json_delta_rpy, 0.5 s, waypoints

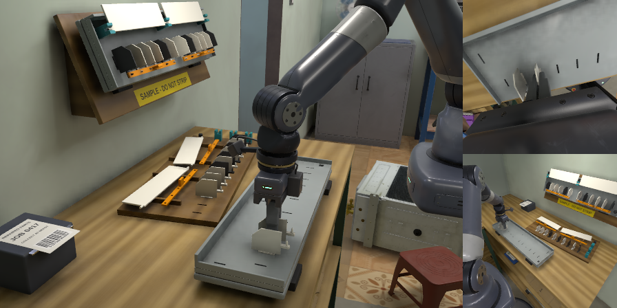R 417 406 68, 0 -1 -100, 0 -100 1, 1. Base. Camera 265 1096 467, 30 -89 -34, -94 -33 2

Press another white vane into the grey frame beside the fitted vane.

{"arm": {"position": {"x": 0.0, "y": 0.0, "z": -12.0}, "rotation": {"roll": -0.1, "pitch": 0.1, "yaw": 0.5}, "grip": 0.00}, "base": {"forward": -0.4, "left": 0.2, "turn_left": 0.0}}
